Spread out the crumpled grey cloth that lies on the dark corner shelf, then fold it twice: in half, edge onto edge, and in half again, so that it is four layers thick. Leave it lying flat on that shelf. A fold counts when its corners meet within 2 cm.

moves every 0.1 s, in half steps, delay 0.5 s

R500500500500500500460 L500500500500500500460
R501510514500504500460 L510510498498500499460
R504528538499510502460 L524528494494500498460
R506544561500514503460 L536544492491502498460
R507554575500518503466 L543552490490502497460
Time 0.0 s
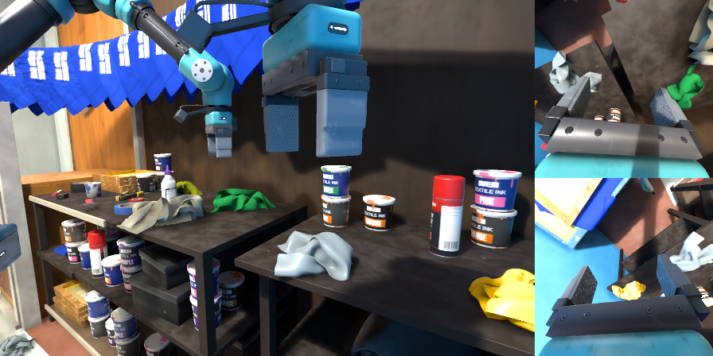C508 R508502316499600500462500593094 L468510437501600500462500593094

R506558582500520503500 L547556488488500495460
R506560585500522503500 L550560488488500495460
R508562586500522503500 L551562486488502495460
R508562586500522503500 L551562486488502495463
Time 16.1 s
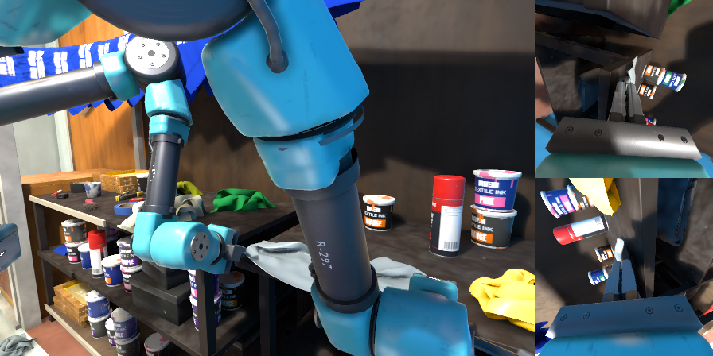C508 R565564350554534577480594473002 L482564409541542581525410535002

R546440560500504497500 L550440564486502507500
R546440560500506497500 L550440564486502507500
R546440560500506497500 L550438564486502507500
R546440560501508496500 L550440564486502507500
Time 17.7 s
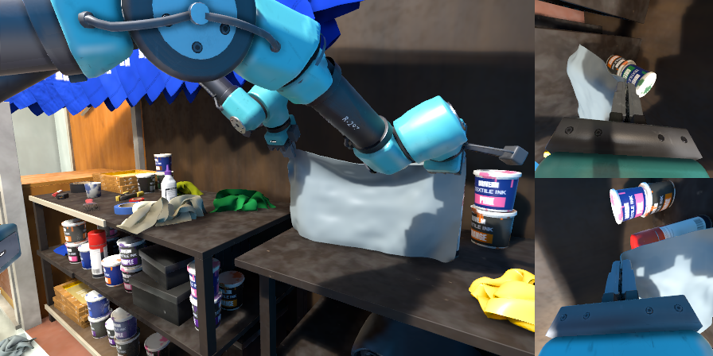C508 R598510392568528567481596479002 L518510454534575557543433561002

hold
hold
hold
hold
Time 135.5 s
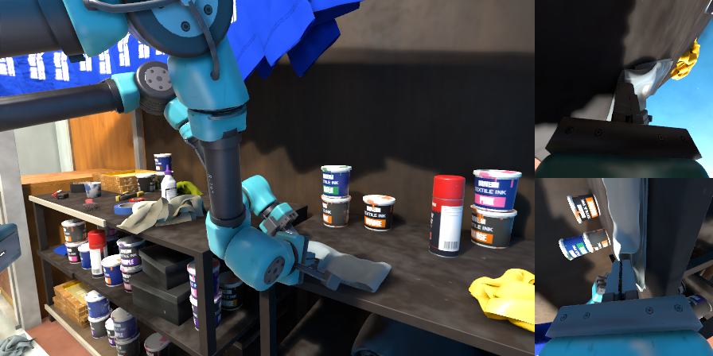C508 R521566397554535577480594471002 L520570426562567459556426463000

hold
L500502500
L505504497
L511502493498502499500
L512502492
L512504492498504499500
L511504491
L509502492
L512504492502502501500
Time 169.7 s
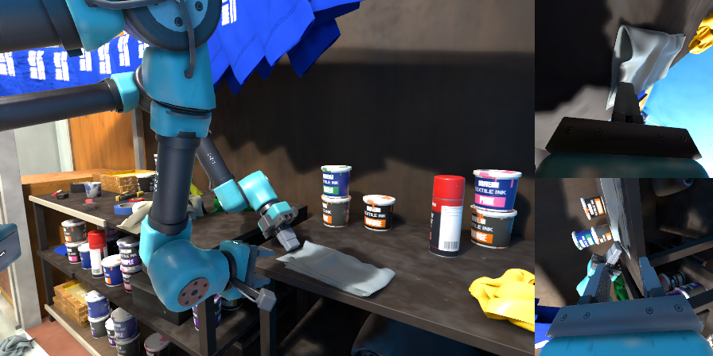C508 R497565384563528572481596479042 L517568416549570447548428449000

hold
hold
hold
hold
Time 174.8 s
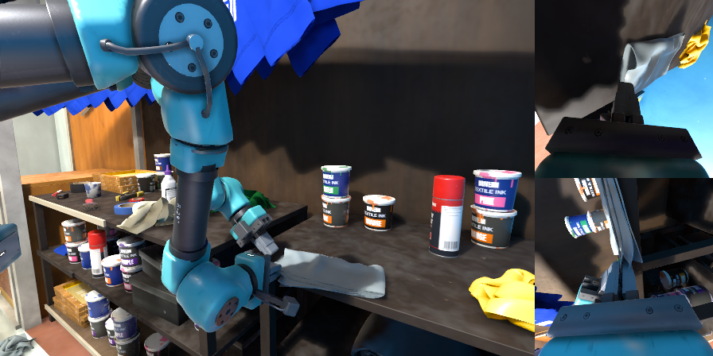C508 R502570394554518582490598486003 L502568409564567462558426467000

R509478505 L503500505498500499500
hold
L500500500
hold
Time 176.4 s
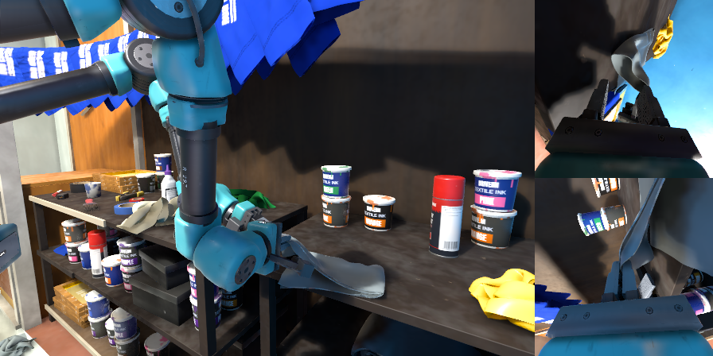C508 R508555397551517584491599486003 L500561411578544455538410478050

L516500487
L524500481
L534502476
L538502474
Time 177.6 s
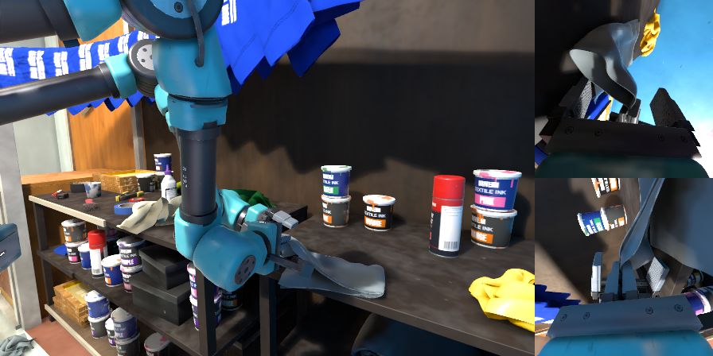C508 R508555397551517584491599486003 L512559400581535453531406483092

R497508497 L508498509500498500500
R494516495500498500500 L511498518500496500500
R491520492500496500500 L515498523500494500500
R489522491 L515498523500494500500
R489524491500498500500 L513498522500494500500
R488526490 L513498519
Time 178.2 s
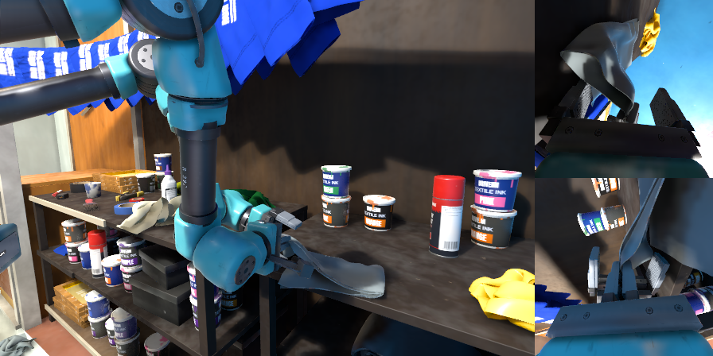C508 R508556397551517584491599486003 L513559400581535454531406483092

R489524488500498500500 L510500516500496500500
R491518489 L507500514
R494510495500498500500 L505500507
R497504497
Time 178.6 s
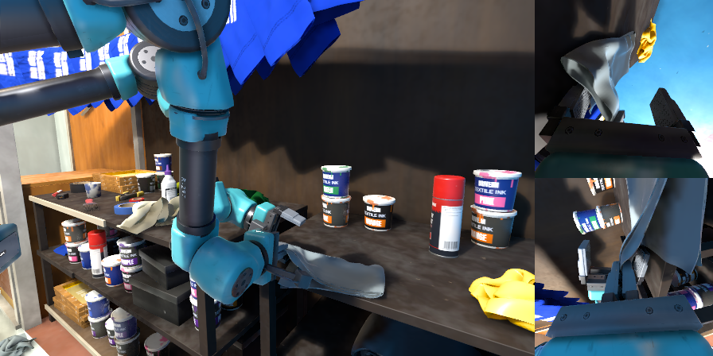C508 R506560396550517585491598485003 L516559404583535457532406485092

hold
R500500500 L500498500
hold
hold
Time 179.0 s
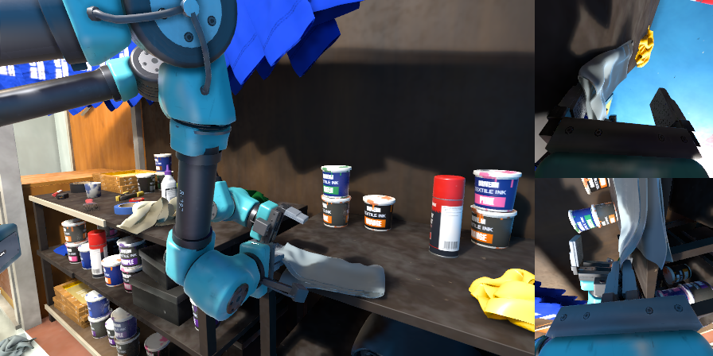C508 R503565393549517586491598485003 L518558408584535459532406486092

hold
R503494500 L502502504500498500460
R507486498 L503504508500498500460
R507484498500498500500 L505504510500500500460
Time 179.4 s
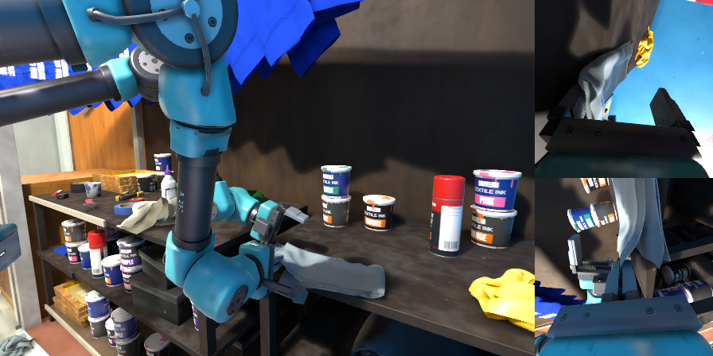C508 R503565393548517586491598485003 L518558408584535459532406485092

R505484497 L503502508500500500460
R505484497 L503502505500500500460
R507486498 L502500504500500500460
R507488498 L500500503500500500460
R507486498 L500500503500500500460
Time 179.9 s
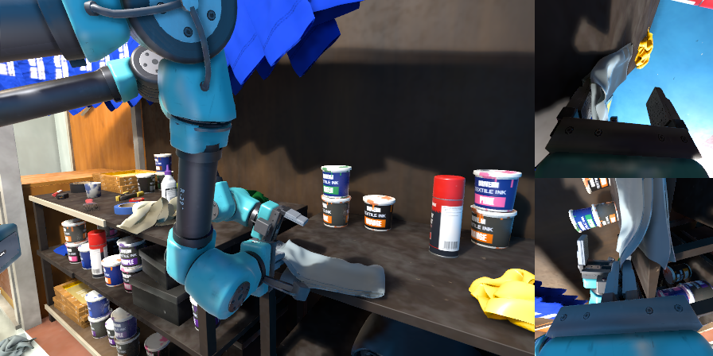C508 R504563393548517586491598485003 L519559409585535460532406486074

R504486498500498500500 L500500500500500500466
R504490498
R503494500
hold
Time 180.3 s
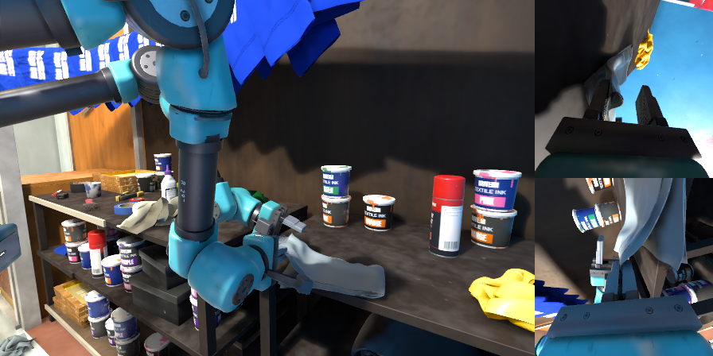C508 R505560392547517586491598485003 L519559410584535460532406486038

R500500500
hold
hold
hold
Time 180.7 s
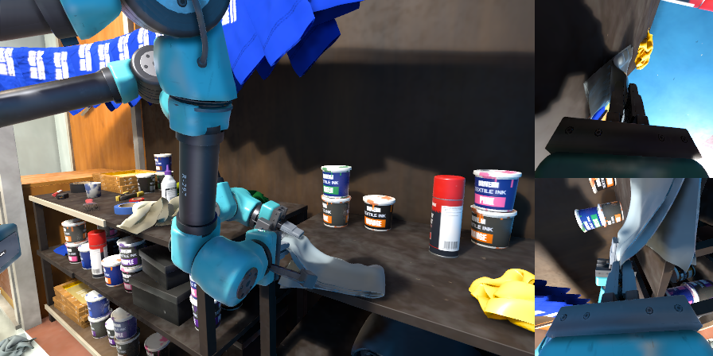C508 R507557392547518587491598485003 L519559410584535459532406486003

R512486492 L512488492
R526472482500498500500 L523474483500498500500
R535462475498496499500 L531462476500496500500
R538458472498494499500 L533458473500494500500
R542454470 L538456472500494500500
R544452470500496500500 L539456470502494501500
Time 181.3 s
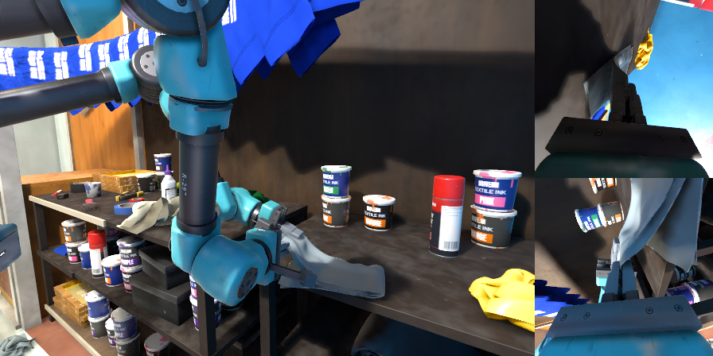C508 R507557392547518587491598485003 L520559410584535460532406486003

R543452471500494500500 L540454471
R545454472 L541454474500496500500
R545456475501498498500 L544456477
R546456477 L546456477
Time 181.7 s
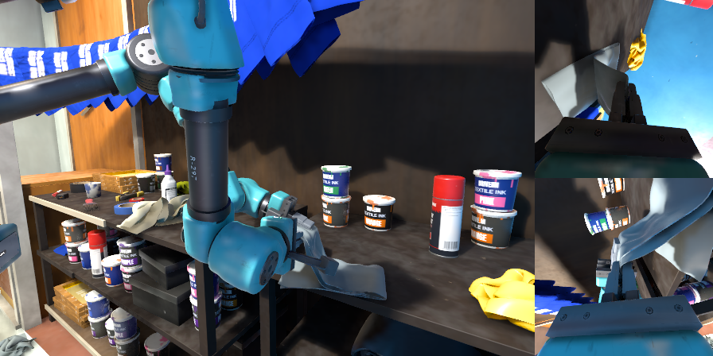C508 R514549386544518588492598484003 L527551405586535462532406487003

R551456478 L549458476
R552458479 L552460479
R555464479 L556466477
R559474477 L558474479
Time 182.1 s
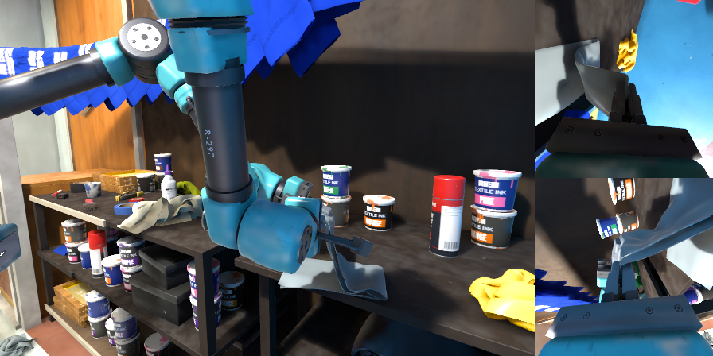C508 R524538380542518589492598484003 L536540399587535465533406488003

R563486475 L562488477
R562498477 L561498476
R552504479 L552504479
R540506484 L541506485
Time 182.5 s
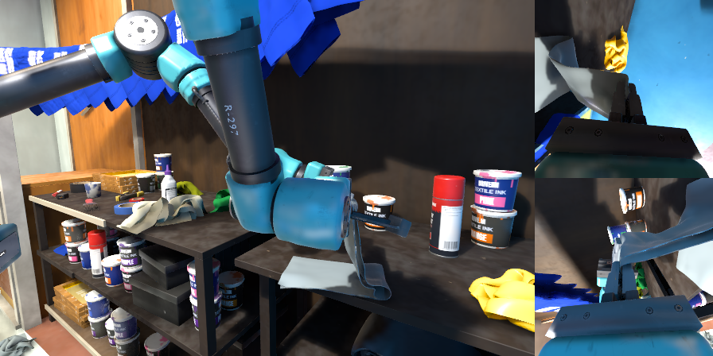C508 R535529375541517589493599484003 L547531393587535465533406487003

R522504490 L522504493
hold
hold
hold
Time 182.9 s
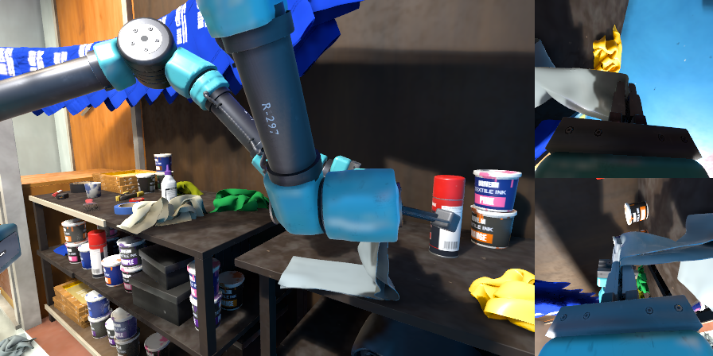C508 R549527370541517589493599485003 L560529388587536465533407487003

hold
hold
hold
hold
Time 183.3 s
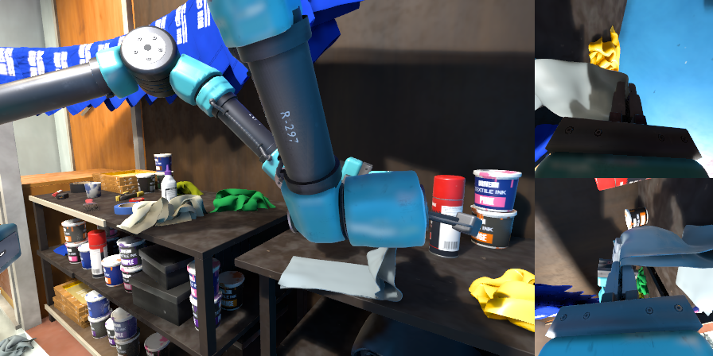C508 R553527368541517589493599485003 L564530387587535465533406488003

R499490502 L500490500
R499478502 L500478500
R499470502 L497470500
R499470502 L497472500
R497472500 L499474502
R497478500 L499478502
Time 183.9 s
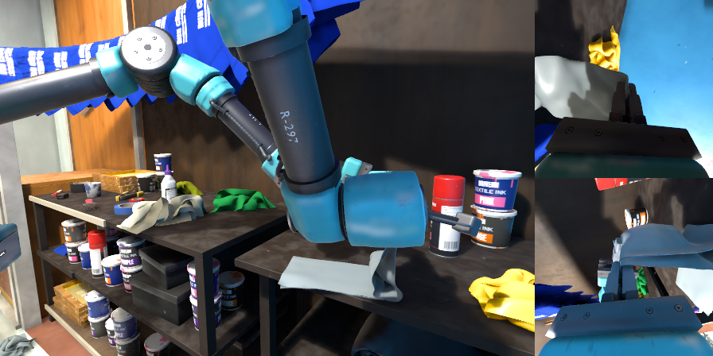C508 R553527368541517589493599485003 L564530387587535465533406488003

R499488502 L499486502
hold
hold
hold
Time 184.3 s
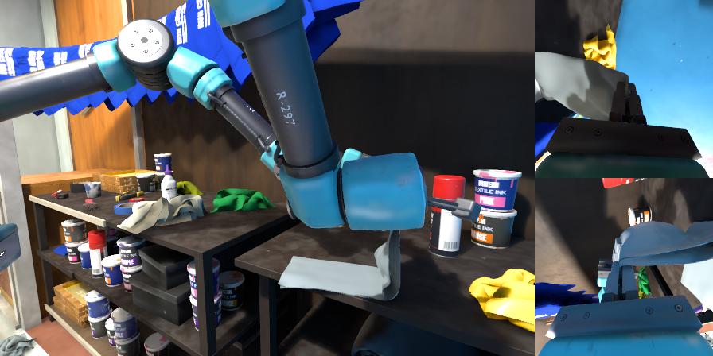C508 R552522369542517589493599485003 L564524387587535465533406487003

hold
hold
hold
hold
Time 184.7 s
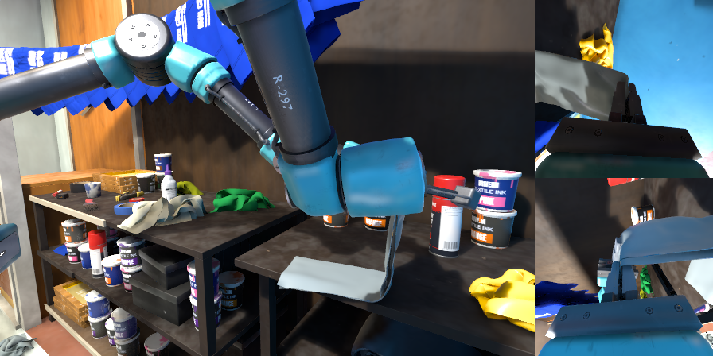C508 R552518369541517589493599485003 L564521387587535465533406487003

hold
hold
hold
hold
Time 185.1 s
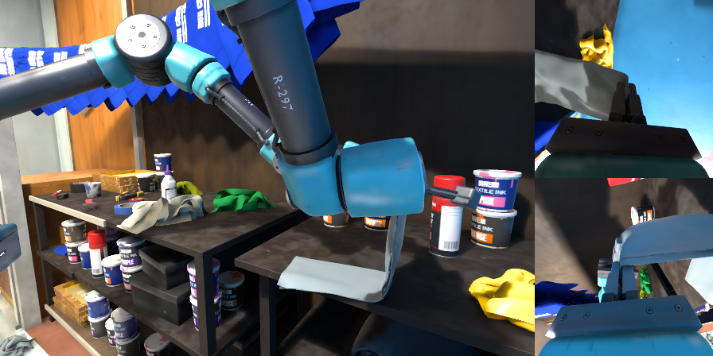C508 R552519369541517589493599485003 L564521387587535465533406488003

R508510494500502500500 L509504492500502500500
R515520486500504500500 L519508484500504500500
R519526484500504500500 L521516484500504500500
R519526490500504500500 L520518489498504499500
R521528491 L520526489
R518528492 L519526490
R518528492 L518528492
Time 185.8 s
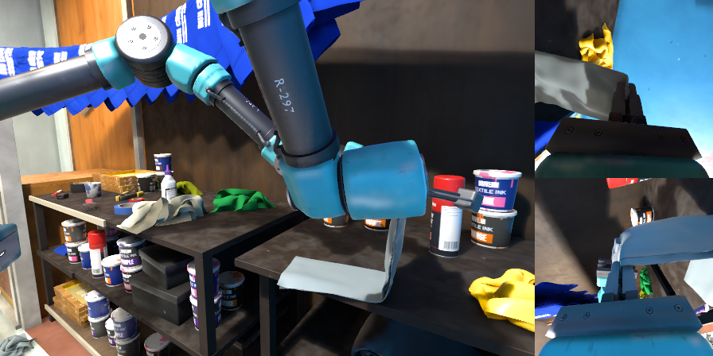C508 R553520368542517589492599485003 L565522386586536464533407487003

R514524493 L515522495
R508516497 L508514497
hold
hold
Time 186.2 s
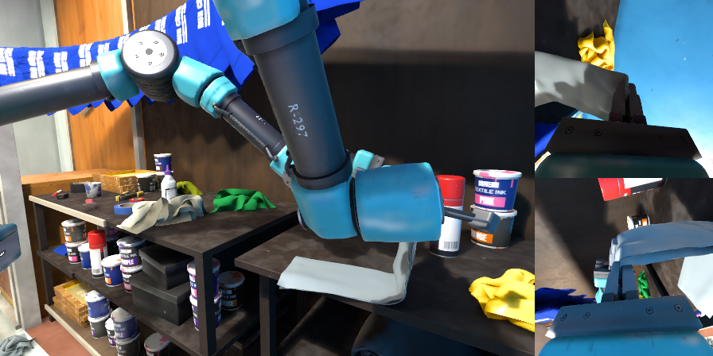C508 R557526365544517588492599485003 L569526383586535462533406487003

hold
hold
hold
hold
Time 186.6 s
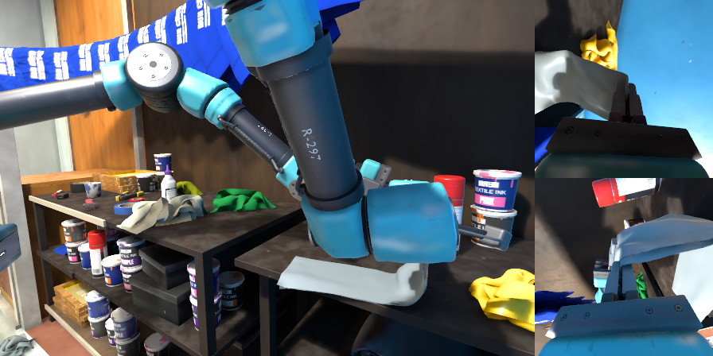C508 R560530364544517588492599485003 L572530382586535462532406487003

hold
hold
hold
hold
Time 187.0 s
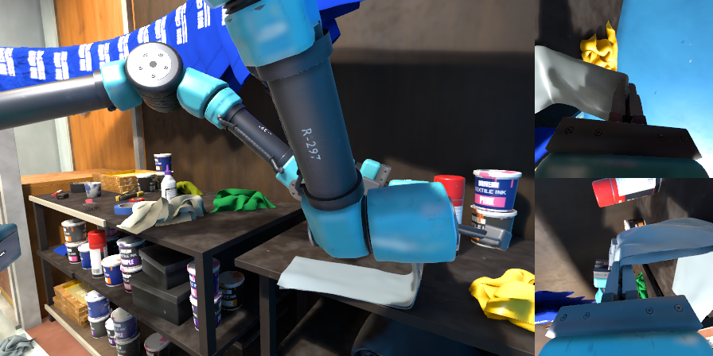C508 R560530364544517588492599485003 L572530382586535462532406487003

R490494502500502500500 L490494502
R478488505 L478488505500502500500
R469484508500502500500 L471484506500504500500
R468488510500504500500 L471486506
R467488511 L469490508500502500500
R467492511 L467494511500502500500
R467498514 L467498514
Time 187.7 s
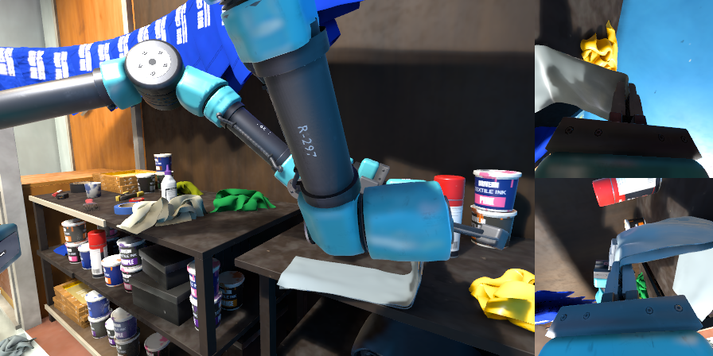C508 R558529364545517588492599485003 L570529382586535462532406487003

R467500514 L467500514
R470500514 L470502514
R474500512 L474502512
R486500507 L485500508
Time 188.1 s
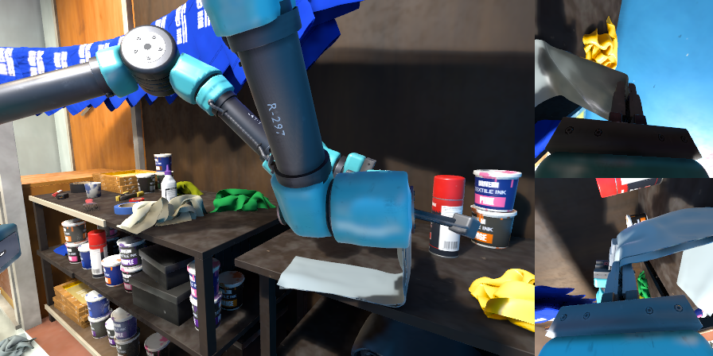C508 R551526366547517587492599485003 L564527384585535460532406486003

R496500502
hold
hold
hold
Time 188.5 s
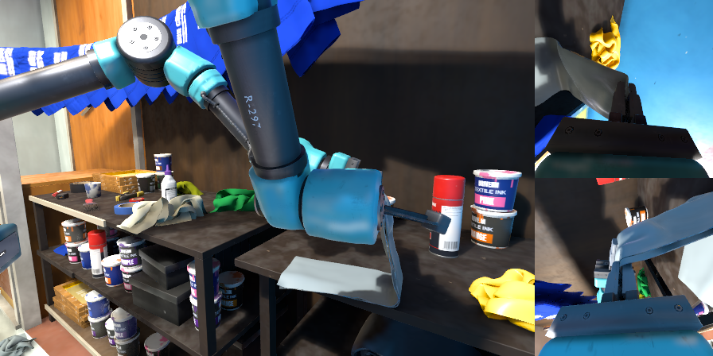C508 R544526369547517587492599485003 L557527387585535460532406486003

hold
hold
hold
hold
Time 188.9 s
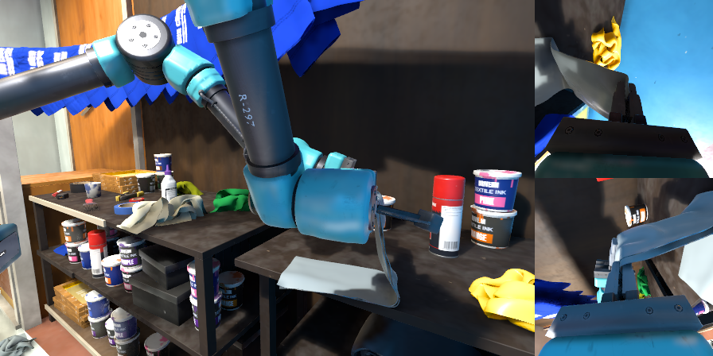C508 R543526370547517587492599485003 L556527388585535460532406486003

R489498507 L488498505
R478498510 L477498509
R475504510 L477504512502500501500
R478514510 L479514509502502504500
R475522513 L474524512502500504500
R469530515 L469534515503500505500
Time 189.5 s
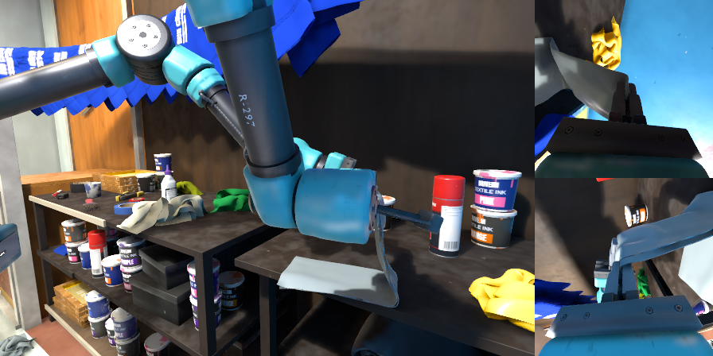C508 R543526370547517587492599485003 L555527388585535460532406486003

R466538515 L467540517502500507500
R466542515 L464542517503500508500
R464544517 L464544514503500508500
R467542517 L466544515503500508500
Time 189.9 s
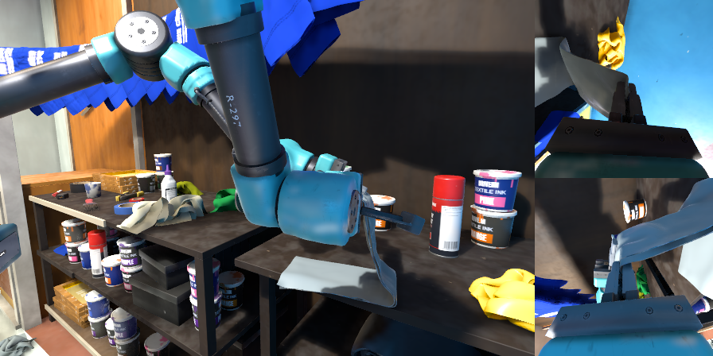C508 R538528372547517587492599485003 L550529390584537460533407485003

R467546517 L466546515505500510500
R467546514 L467544514505500510500
R467546514 L470544514505500510500
R469544515 L469546515505502510500
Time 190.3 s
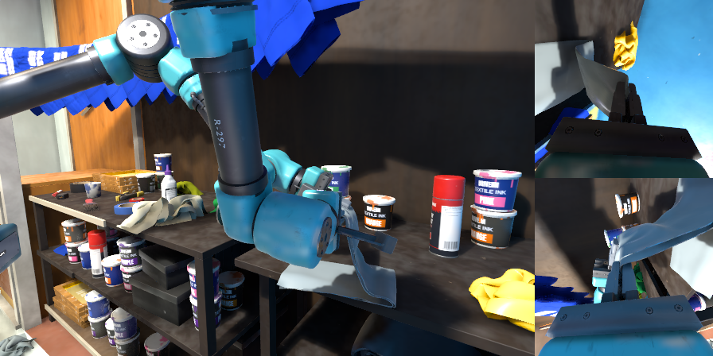C508 R530537376547517587492599485003 L542537394582542461538409483003

R469546515 L466548515505502510500
R469546515 L467548514503500508500
R470544514 L470546514504500511500
R471542512 L473542513505500512500
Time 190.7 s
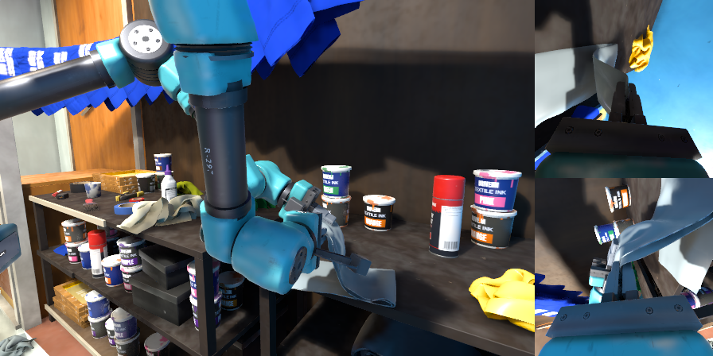C508 R523546379547517587492599485003 L535547397579548463544412480003

R475536510 L477534512505500510500
R482526508 L482526508503500508500
R489514507 L489516504
hold
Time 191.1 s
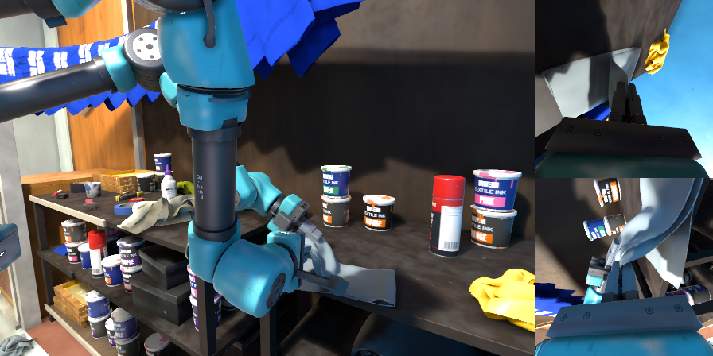C508 R516557383547517587492599485003 L528558400576555464549416477003

R500500500 L500500500
hold
R500502500 L499500502
R496506502 L496506502502500504500
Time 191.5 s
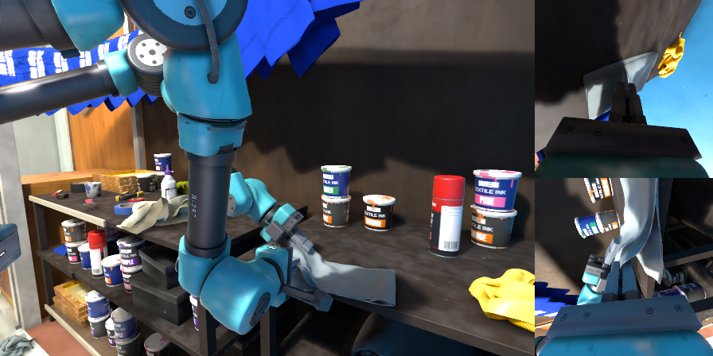C508 R511564385547517587492599485003 L523565403572561466555421474003

R492512501 L493510505503500505500
R489516501 L493512505505500507500
R489516501 L490514505503500508500
R489516501 L493512505502500507500
R490514499 L493510505502500507500
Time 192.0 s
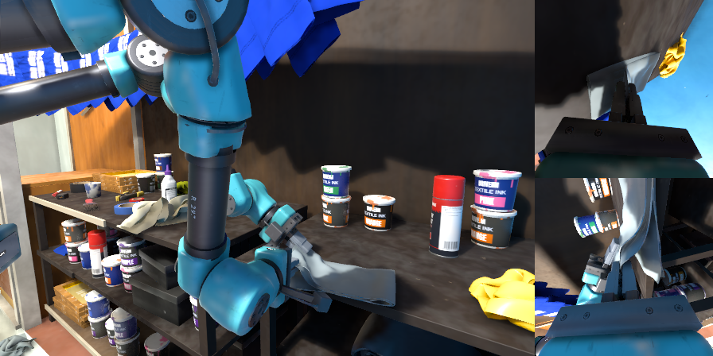C508 R511564385547517587492599485003 L523565403571561466556421474003

R493510499 L496506505
hold
hold
hold
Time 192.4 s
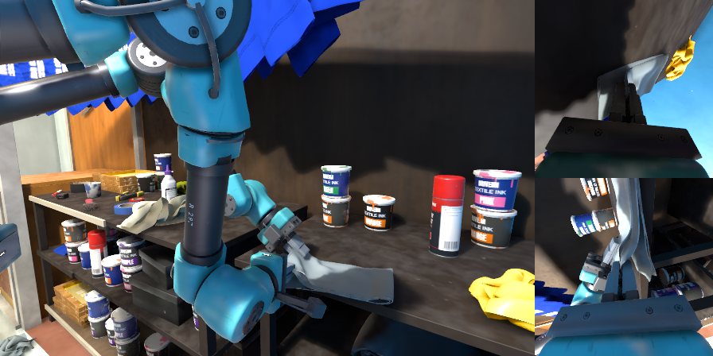C508 R509567385547517587492599485003 L521568404568566467560425472003

R500500497499500502512 L502500501502500501512
R501500498 L502498501
R503498500 L501496498
R503498500
L501498498
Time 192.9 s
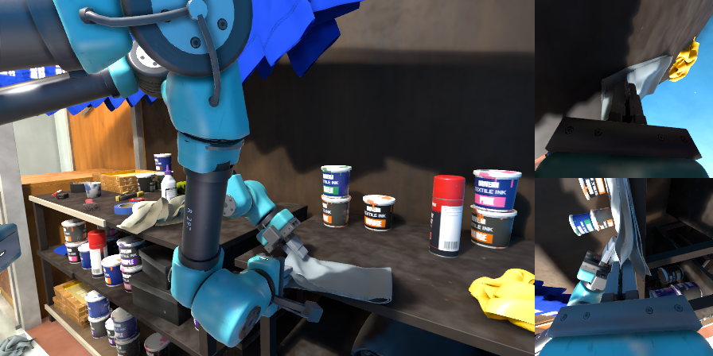C508 R508569386547517587492599485003 L521569404567567468561426472003

R500498500 L500498500
L499498502
R498500499 L496500502
R498500493 L490500505
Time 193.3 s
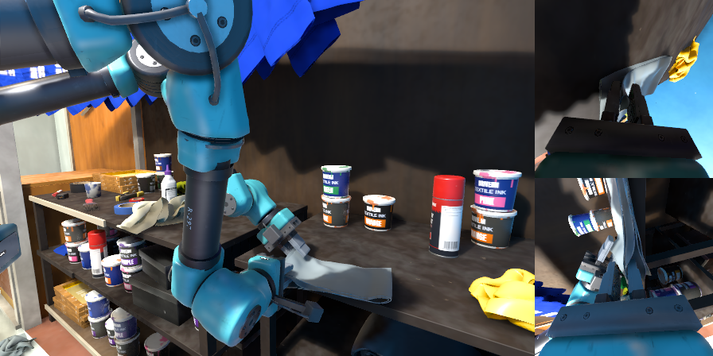C508 R508568386547518587491598485015 L521569404566568468561426471015

R495500488 L485500508
R493500484 L478500510
R491502479 L474500512
R490502478 L473500513
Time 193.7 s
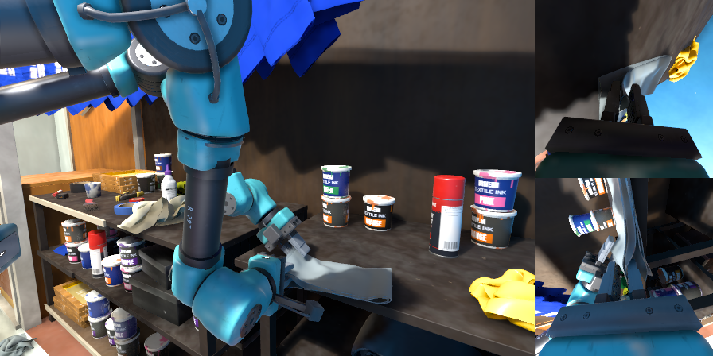C508 R508568386547518587491598485015 L521568404566568468561426471015

R488500477 L473498513
R488496474 L473494513
R489494472 L474490512
R488494474 L478486510
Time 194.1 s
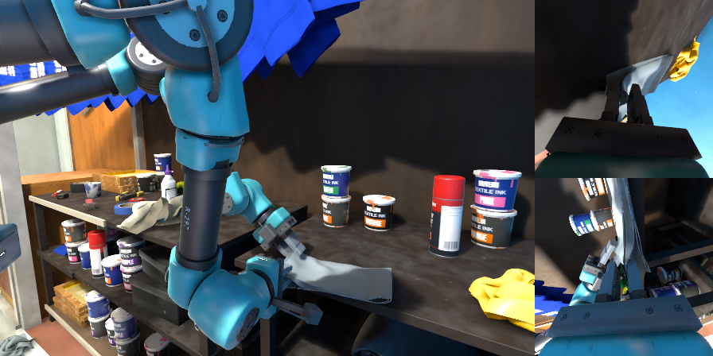C508 R507568383547518587491598485015 L518568406566568468561426471015

R490492478 L485484508
L492490503
R500496497
hold
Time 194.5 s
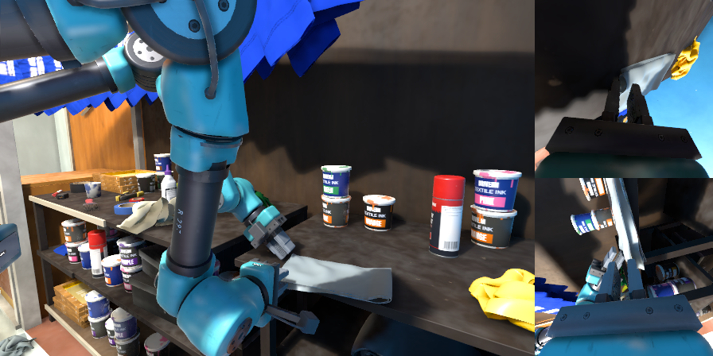C508 R504568378547518587491598485015 L512568409566568468561426471015

hold
R509492505490500505485
R519482508478498510500
R525474511471498515500
